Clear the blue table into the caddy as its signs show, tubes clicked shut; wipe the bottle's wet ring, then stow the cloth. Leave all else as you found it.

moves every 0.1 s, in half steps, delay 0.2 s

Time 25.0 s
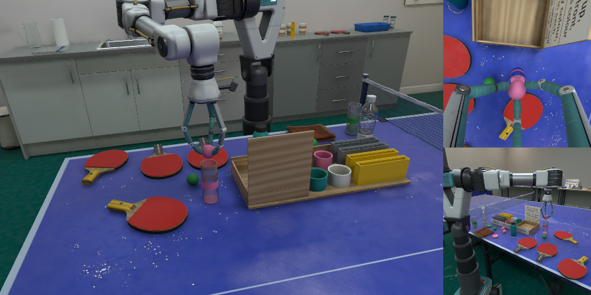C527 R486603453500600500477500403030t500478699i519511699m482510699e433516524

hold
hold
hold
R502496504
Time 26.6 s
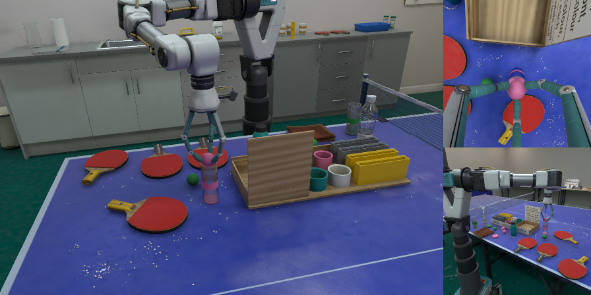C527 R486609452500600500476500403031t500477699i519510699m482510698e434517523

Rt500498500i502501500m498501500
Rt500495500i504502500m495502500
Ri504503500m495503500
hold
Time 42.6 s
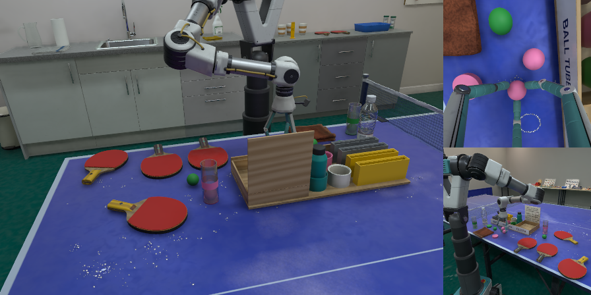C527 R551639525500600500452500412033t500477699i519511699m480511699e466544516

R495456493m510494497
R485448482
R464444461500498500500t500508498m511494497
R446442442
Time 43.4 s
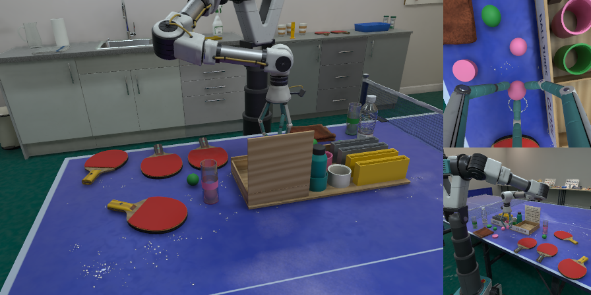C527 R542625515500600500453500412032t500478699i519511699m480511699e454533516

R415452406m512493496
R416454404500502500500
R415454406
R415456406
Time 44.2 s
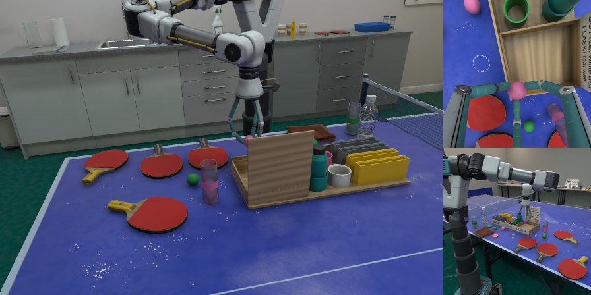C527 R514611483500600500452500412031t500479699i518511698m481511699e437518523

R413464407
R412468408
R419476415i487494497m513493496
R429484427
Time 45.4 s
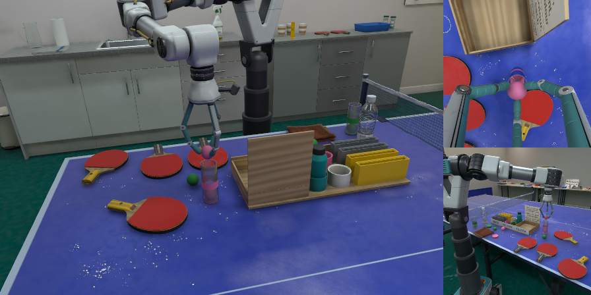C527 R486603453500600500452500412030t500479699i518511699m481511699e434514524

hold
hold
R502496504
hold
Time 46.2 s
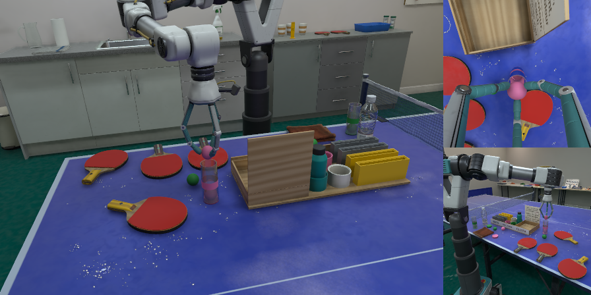C527 R486603453500600500452500412030t500479699i518511699m481511699e435514524

R501534503t500505499i490496497m510494497
R500524504t500502500i497499499m503498499
R501514503t500499500i501500500m499500500
Rt500499500i501501500m499501500
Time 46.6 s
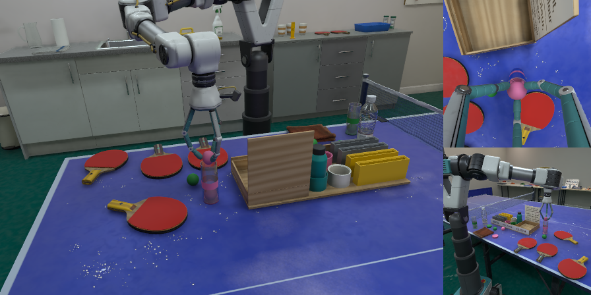C527 R486609452500600500452500412031t500478699i518511699m481511699e436516524

Rt500498500i502501500m499501500
Rt500498500i502501500m499501500
Rt500495500i506503500m496503500
Rt500495500
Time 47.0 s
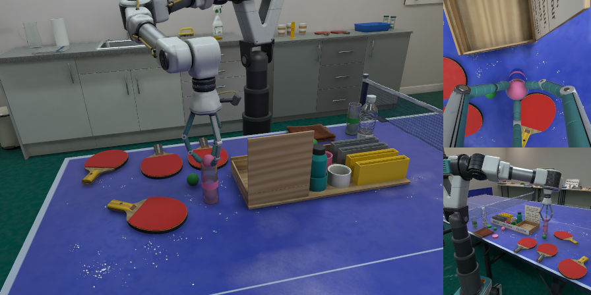C527 R486610452500600500452500412036t500476699i520512699m479512699e436517523

hold
hold
hold
hold
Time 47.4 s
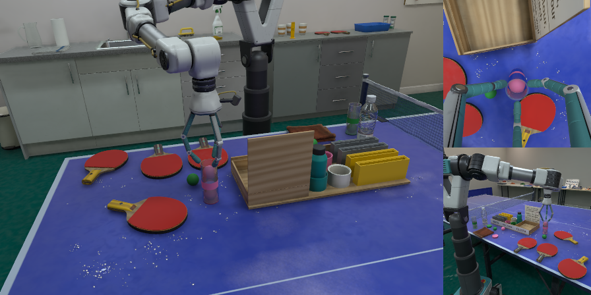C527 R486610452500600500452500412046t500471699i526515699m475515699e436517523

hold
hold
hold
hold
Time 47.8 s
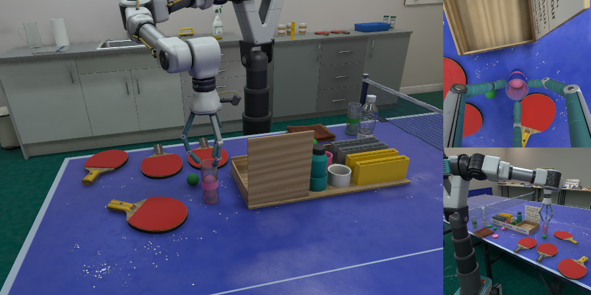C527 R486610452500600500452500412047t500470699i526515699m475515699e436517523

hold
R496486511500502500500
R488476521500506500500
R469470542500510500500
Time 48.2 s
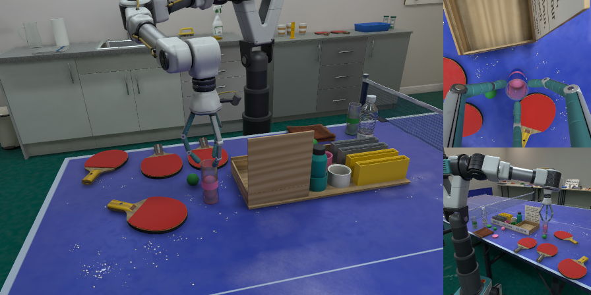C527 R486610452500600500452500412047t500470699i526515699m475515699e436517524

R453474563500512500500
R440496581500514500500
R436522592501514498500
R443558587501514498500
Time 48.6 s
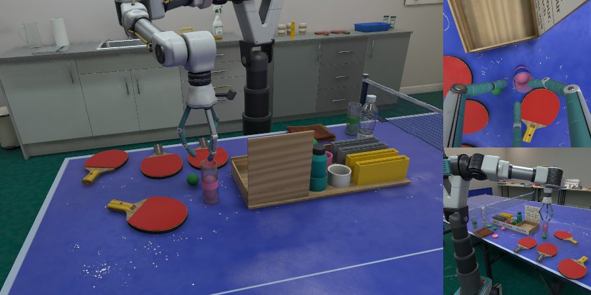C527 R482607457500600500448500415047t500470699i526515699m475515699e431513528

R455586576501514498500
R471600555500512500500
R485598535500510500500
R495578518
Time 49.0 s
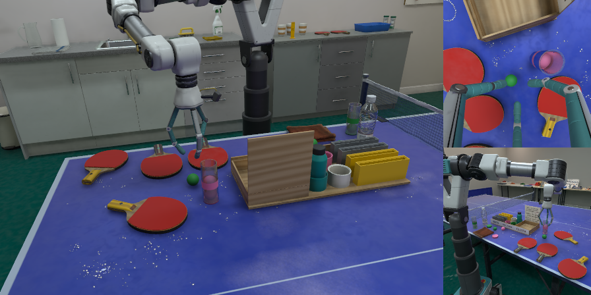C527 R472617472500600500441500419047t500470699i526515699m475515699e422507537

R499558511500504500500
R500532504
hold
hold
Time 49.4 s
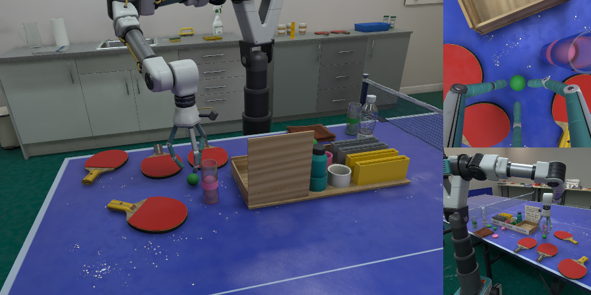C527 R471630475500600500438500422047t500470699i526515699m475515699e423511535

hold
hold
R503506502
R504516500
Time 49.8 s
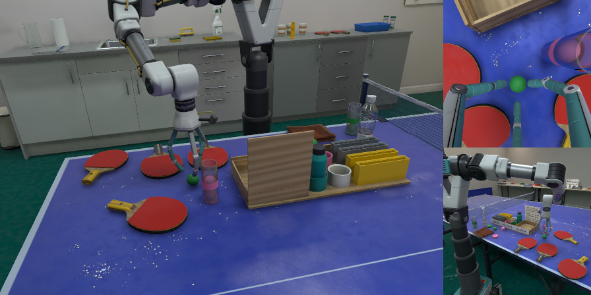C527 R470631475500600500437500422047t500470699i526515699m475515699e423511535

R504526500
R503530499
R501530503
R501524503t500502500i498499500m501499500
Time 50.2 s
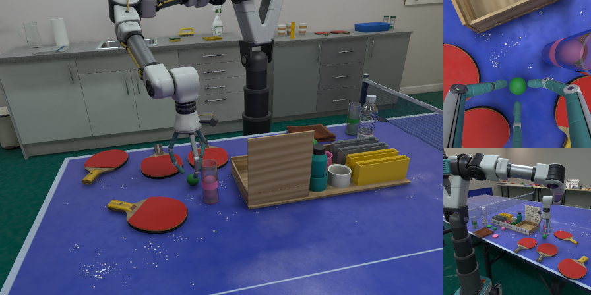C527 R471633475500600500437500422047t500470699i526515699m475515699e424512535

R500516504t500504500i496498500m506496500
R501508503m503498500e507502492
Rt500504500i496497500m503498500
Rt500504500i496497500m503498500
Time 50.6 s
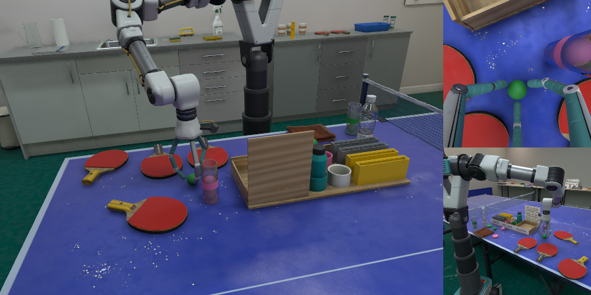C527 R471638475500600500437500422043t500472699i524514699m476514699e425515534

Rt500499500i500499500
Rt500501500i498499499m501499500
Rt500505499i493496498m505497499
Rt500511497i487493496m509495497
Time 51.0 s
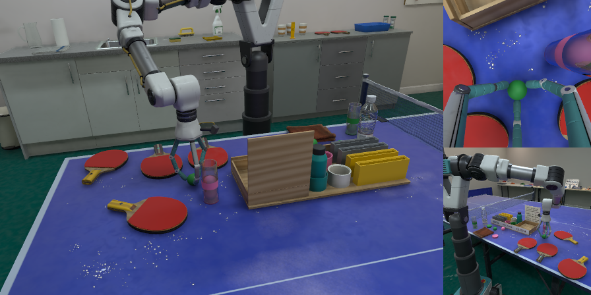C527 R471639475500600500437500422037t500475699i522513700m479512699e426514533

Rt500508498i490494497m508495497
Rm509495497
R501490503
R501476503
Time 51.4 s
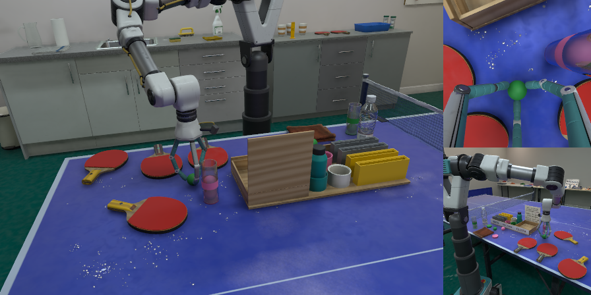C527 R471639475500600500437500422034t500477699i520512699m480512699e426514533

R507458508
R518442517
R540436532
R568434546
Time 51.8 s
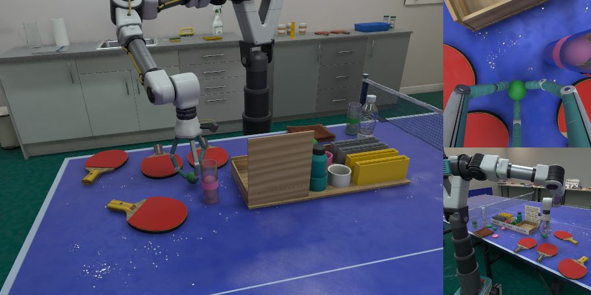C527 R471636475500600500437500422033t500477699i520512699m481511699e425513534

R596438557
R613444564
R623450567
R627456568
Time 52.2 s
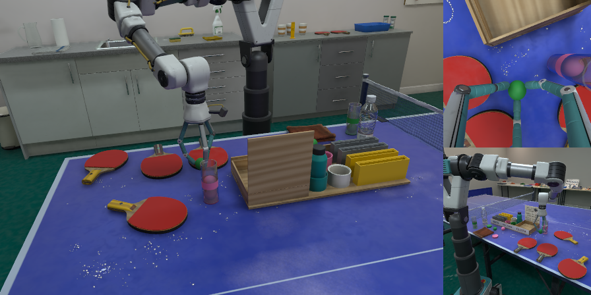C527 R480626481501600500437500422033t500477699i520512699m481511699e423510535

R629462569
R629466569
R631470570
R631474570
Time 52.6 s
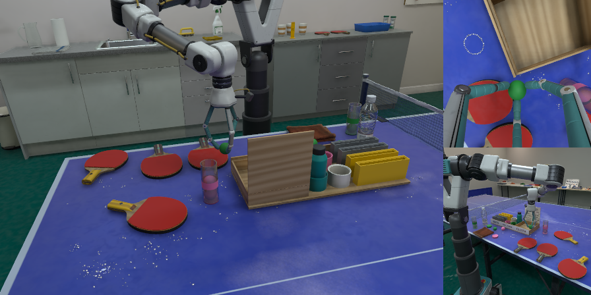C527 R500619491500600500437500422032t500477699i520512699m481511699e428513531

R631476570
R631478570500498500500e585544447
R630478571
R631480572
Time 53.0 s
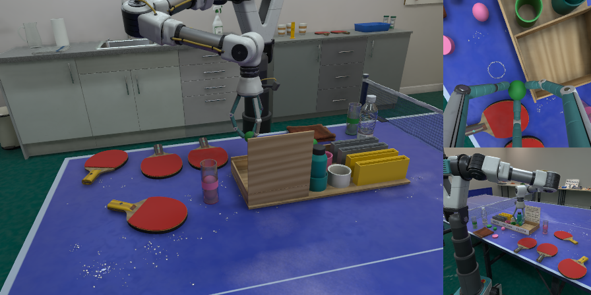C527 R525614504500600500437500422032t500477699i520512699m481511699e442523520

R631480572
R631480572
R629480573
R629480573
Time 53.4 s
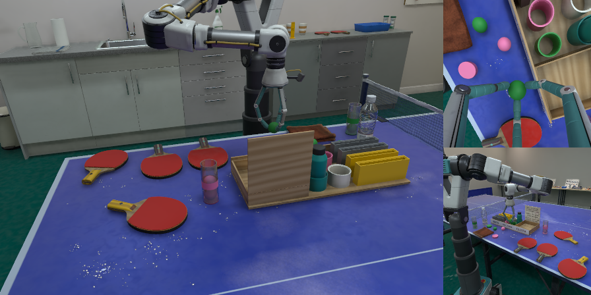C527 R543612514500600500438500421032t500477699i520512699m481511699e456529514

R628480575
R629480576
R629480576
R628482578
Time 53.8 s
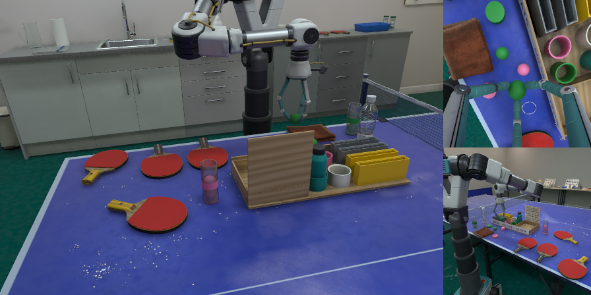C527 R565609525500600500438500421032t500477699i520512699m481511699e478536508

R627482577
R627482577i493494498
R626480578
R627482579
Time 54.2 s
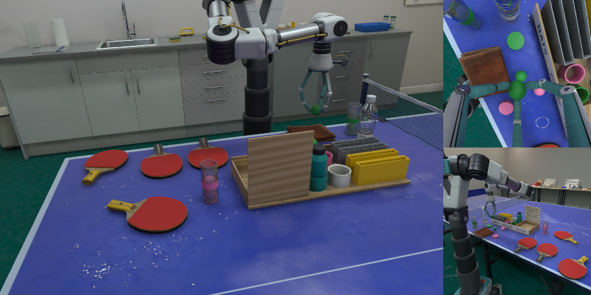C527 R588606539500600500438500422032t500477699i520512699m481511699e509541509

R626482578
R625484580
R620488577
R611492572
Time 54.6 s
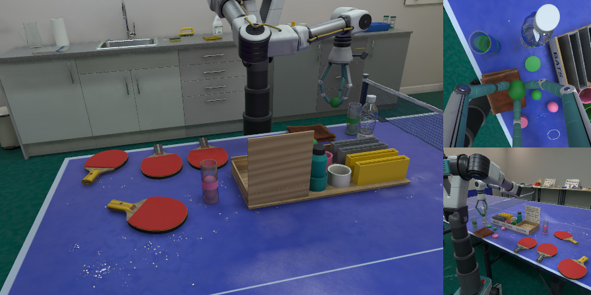C527 R607603550500600500438500421032t500477699i520511699m481511698e527541513

R591498559e585500553
R567504545i492496498m506496498
R541508528499502497500
hold
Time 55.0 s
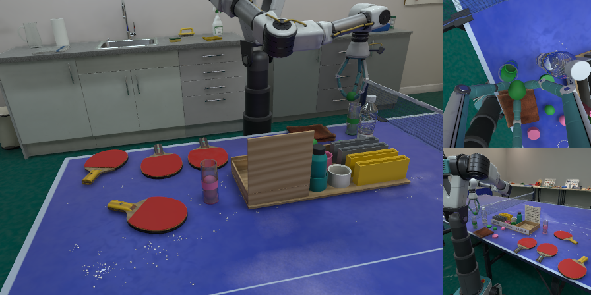C527 R625602561499600500438500421032t500477699i520511699m481511698e547540522

R508502507
R501498503500500500500
hold
hold
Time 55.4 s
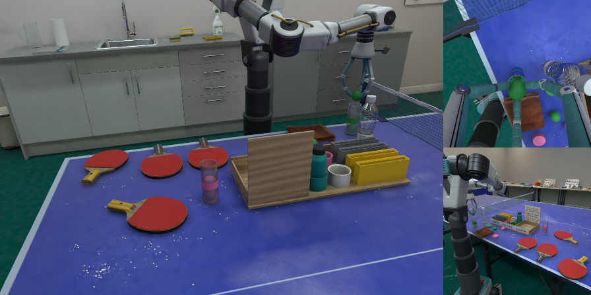C527 R631603564500600500437500422032t500477699i520511699m481511698e551541526

R499512502
R496526502
R496536502
R498536503t500504499i495496499m505497499
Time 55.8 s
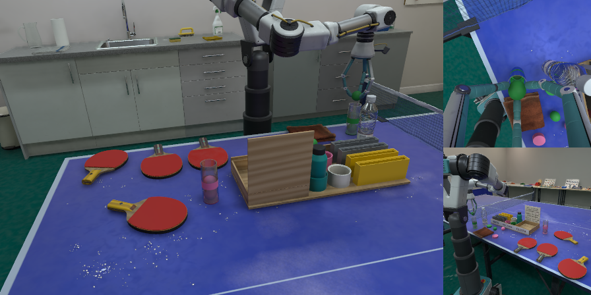C527 R631604565500600500438500422032t500477699i520511699m481511698e551541526

R501528503t500501500i498499500m502499500
R501516503t500499500i501500500m499500500
R501506503t500499500i501501500m499501500
Rt500498500i502501500m498501500
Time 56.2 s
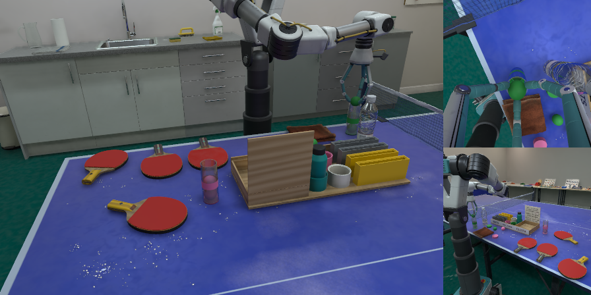C527 R630610565500600500438500422033t500477699i520512699m481511699e550543527

Rt500498500m498501500
Rt500497500i503501500m497501500
Rt500497500i503501500m497502500
Ri503502500m497502500
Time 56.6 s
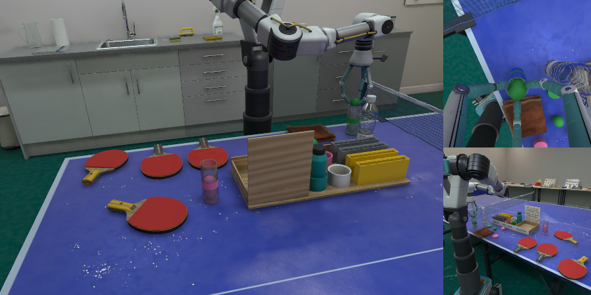C527 R630610565500600500438500422038t500474699i522513699m478513699e550543527

Rt500498500
hold
Rm499500500
hold
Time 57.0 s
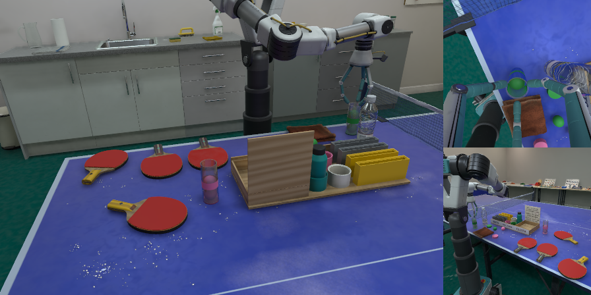C527 R630610565500600500438500422045t500471699i525515699m475514699e550543527

R499500502
hold
hold
hold
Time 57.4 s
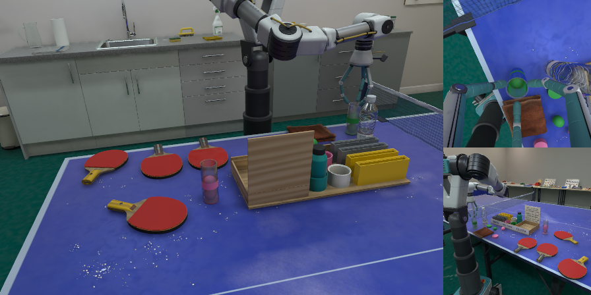C527 R630610565500600500438500422046t500471699i526515699m475514699e550543527

R502484501
R501468498
R503446486
R502430471
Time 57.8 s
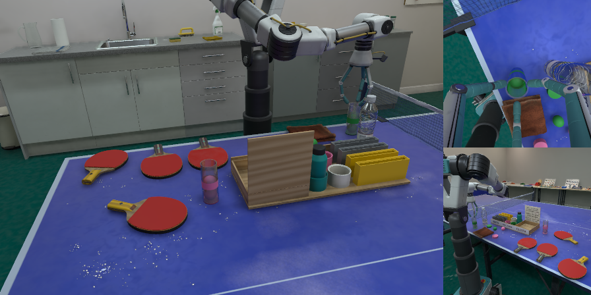C527 R630609564500600500438500422046t500471699i526515699m474514699e550543526

R506416448
R508410426
R507420407
R505436397e481458469
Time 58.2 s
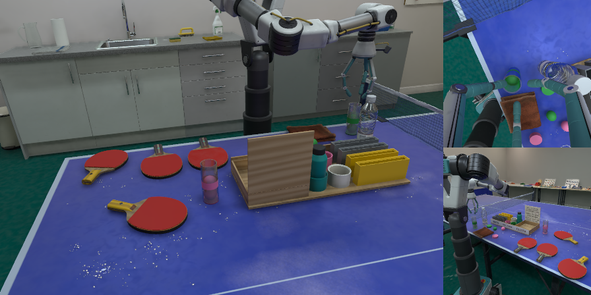C527 R631598559500600500438500422046t500471699i526515699m474514699e549535522

R503462398e480472475
R500484410
R500506436
R500514459
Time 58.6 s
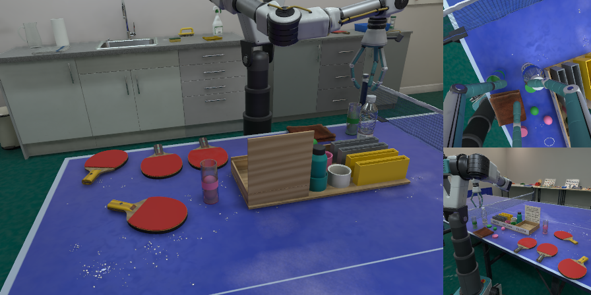C527 R632589544500600500438500422046t500471699i526515699m474514699e547530519

R500514479
hold
hold
hold
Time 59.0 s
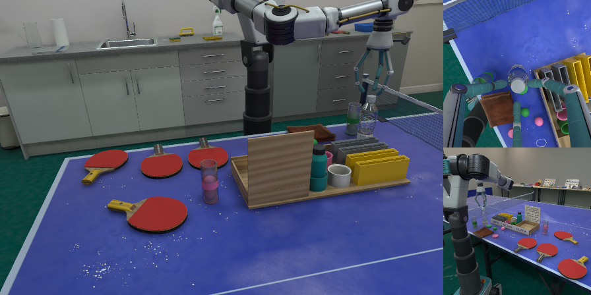C527 R631591534500600500438500422046t500471699i526515699m474514699e545530517

hold
R502510504
R502522504
R502530504
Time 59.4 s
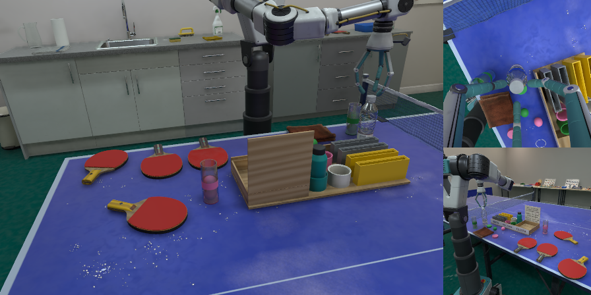C527 R631591534500600500438500422046t500471699i526515699m474514699e545530517

R501528503t500502500i498499500m502499500
R501520503t500507500i493496500m507497500
R501510503t500511500i490494500m510495500
R501504503t500510500i491495500m509495500
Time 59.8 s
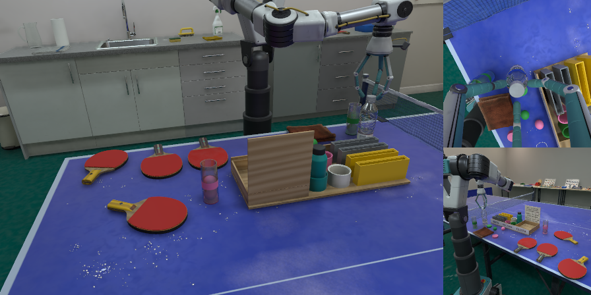C527 R632595534500600500438500422046t500471699i525515699m475514699e545532517

Rt500503500i494497499m505497499
Rt500508497i488493495m511493496
Rt500514495i481489492m519489493
Rt500516494i481489492m519489492
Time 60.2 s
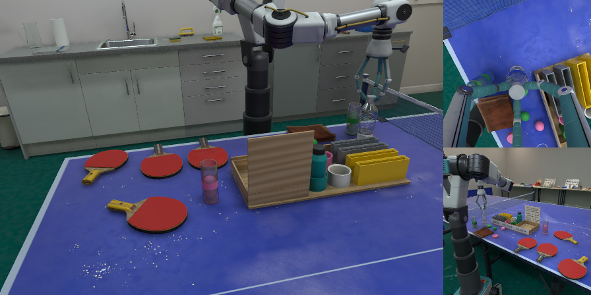C527 R632597534500600500438500422028t500480699i517510700m482510699e544532518

Rt500515495
Ri482488493
Rt500514496
R501490503
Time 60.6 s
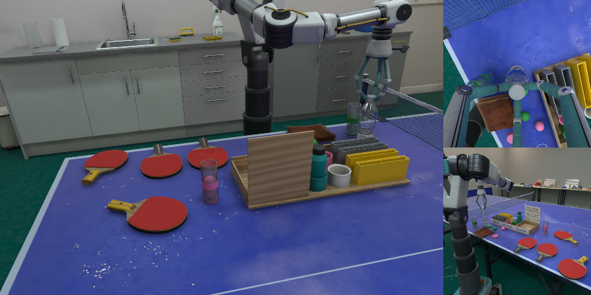C527 R632597534500600500438500422025t500481698i516510699m484510699e544532518

R501478503
R499458502
R496440500
R485424487
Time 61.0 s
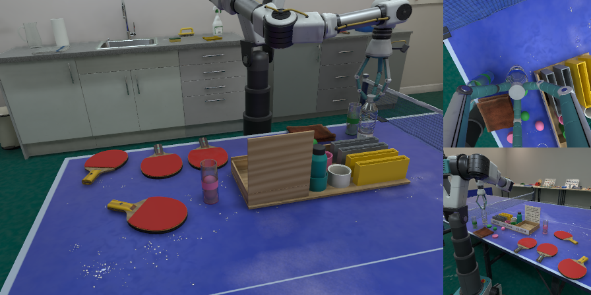C527 R632595534500600500438500422025t500481698i516510699m484510699e545531517

R468414468e473444466
R451408445e451438456
R434414426e435428449
R428424413e426430451
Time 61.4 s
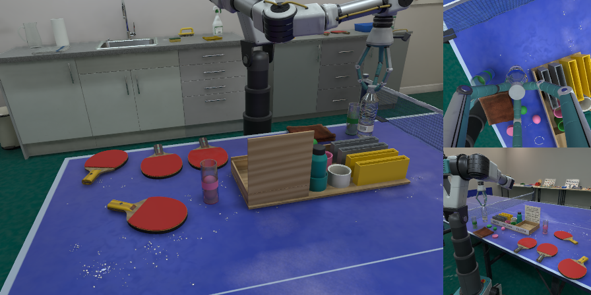C527 R629583531500600500438500422025t500481698i516509699m484510699e541523513

R424438404m517488493e419442456
R423452396
R423466392
R424476388
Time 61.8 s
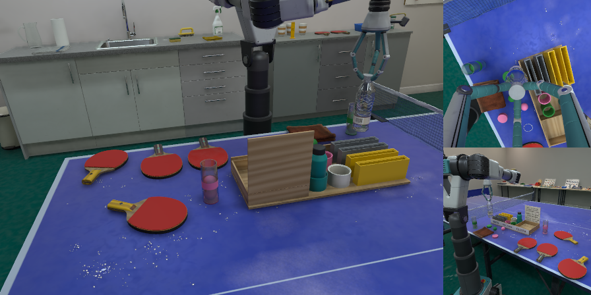C527 R617572516500600500438500422025t500481698i516509699m484510699e528514505

R425484386
R425492386499500502500
R425498386
R425504386
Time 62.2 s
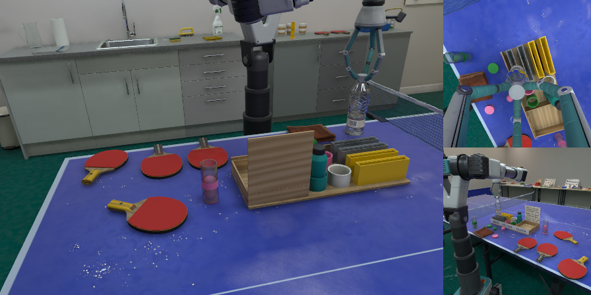C527 R604568497500600500438500422025t500481698i516509699m484510699e515511501

R427510385
R433522395
R444536408
R461544434
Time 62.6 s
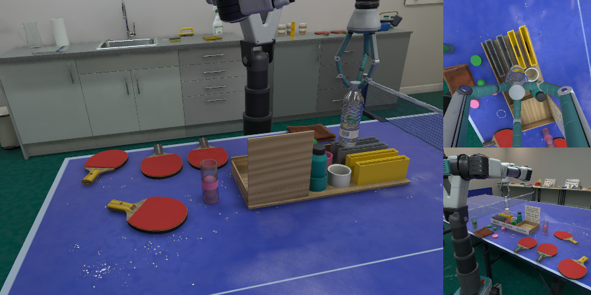C527 R593569480500600500438500422025t500481698i516509699m484510699e508510500

R478544462
R490534485
Ri483487493
hold
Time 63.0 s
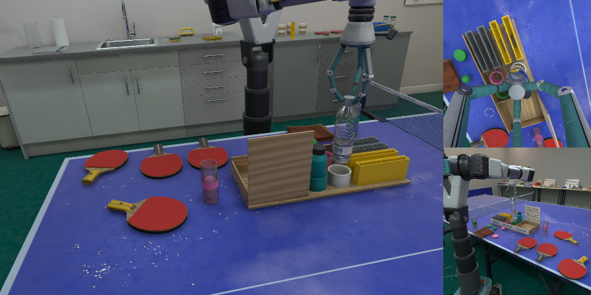C527 R585577467500600500438500422025t500481698i516509699m484510699e503512500

R501498503
hold
hold
hold
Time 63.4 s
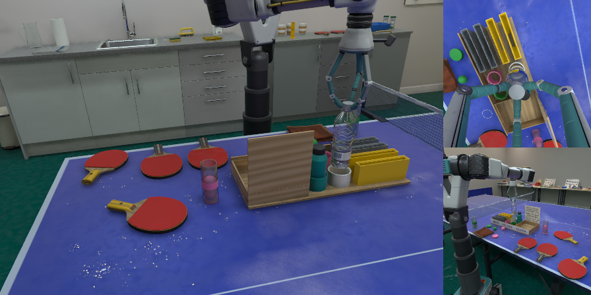C527 R585579466500600500438500422025t500481698i516509699m484510699e503513500

hold
hold
R502498504
R502508504
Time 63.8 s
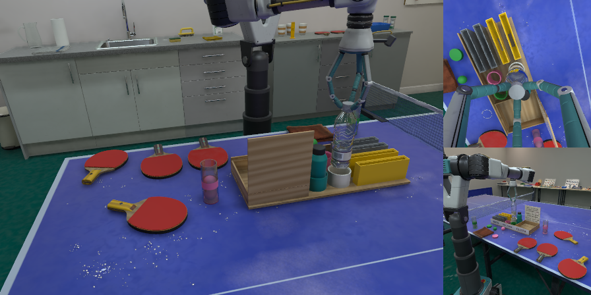C527 R585579466500600500438500422025t500481698i516509699m484510699e503513500

R502520504
R502532504
R501538503
R500546504i482488493m517487493
